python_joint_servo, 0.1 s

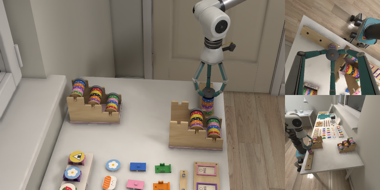R joints 85 115 -96 132 -97 78 122, 226 -432 120, 0 1 -100, 25 97 1, 38, tips 0 -27 198, 22 13 199, -21 13 199. Torso joints 325. Base. Camera 629 727 1115, -10 -76 -64, -99 15 -2
arm.servo_j([1.484, 2.002, -1.679, 2.298, -1.686, 1.353, 2.125])
arm.gripper.move(0.038)
arm.move_thumb(0.000, -0.027, 0.198)
arm.move_index(0.022, 0.013, 0.199)
arm.move_middle(-0.021, 0.013, 0.199)
torso.move(0.325)
base.move(0.000, 0.000, 0.000)

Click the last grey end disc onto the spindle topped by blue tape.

arm.servo_j([1.471, 1.992, -1.707, 2.292, -1.711, 1.319, 2.133])
arm.gripper.move(0.024)
arm.move_thumb(0.000, 0.007, 0.187)
arm.move_index(-0.018, -0.013, 0.179)
arm.move_middle(0.019, -0.014, 0.179)
